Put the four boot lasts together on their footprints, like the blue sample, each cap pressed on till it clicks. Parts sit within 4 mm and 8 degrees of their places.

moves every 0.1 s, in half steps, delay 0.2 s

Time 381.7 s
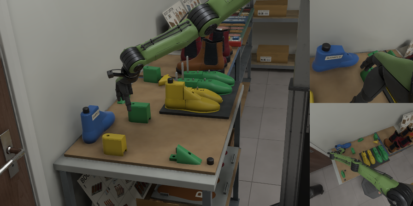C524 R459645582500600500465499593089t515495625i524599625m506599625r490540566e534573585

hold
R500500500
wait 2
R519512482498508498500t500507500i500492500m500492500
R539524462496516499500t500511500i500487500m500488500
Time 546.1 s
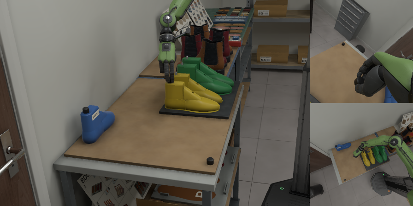C524 R505634627500600500478500402017t515532624i524564625m506564625r490542558e556542681

B448503443
B458502455
R498500490 B471501469
R498502488 B486501484
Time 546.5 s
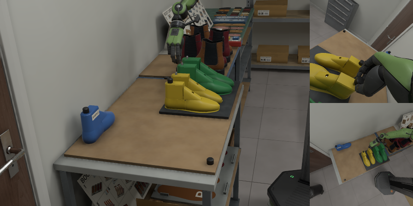C524 R517633676500600499462499407017t515532624i524564625m506564625r490542558e576542721

R495502487
hold
hold
hold
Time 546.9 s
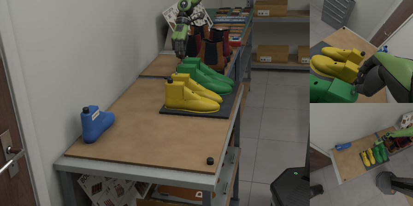C524 R518634681500600500460500409017t515532624i524564625m506564625r490542558e579541726

hold
hold
hold
hold
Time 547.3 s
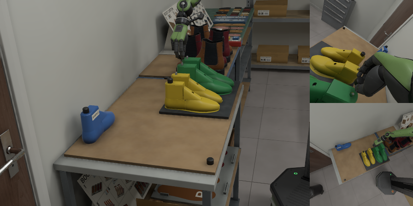C524 R519633682500600500460500409017t515532624i524564625m506563625r490542558e579541726

hold
hold
R502494512500494500500 B500500500
R500490520500488498500
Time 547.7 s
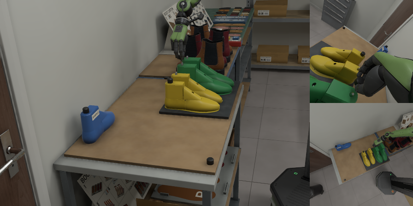C524 R519634682500600500460500409017t515532624i524564625m506563625r490542558e579541726

R501490526498484498500
R501490524497484496500
R501492516
hold
